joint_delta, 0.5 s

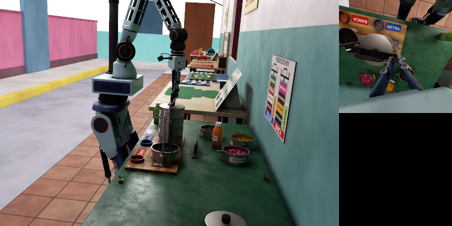R joints -16 11 -45 133 13 40 115, 328 -143 257, 0 1 -100, -45 89 1, 13. Torso joints 422. Base. Camera 496 -1684 548, -12 96 -25, 99 14 5

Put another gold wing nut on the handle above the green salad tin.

R492495495502491498520511 B500500500
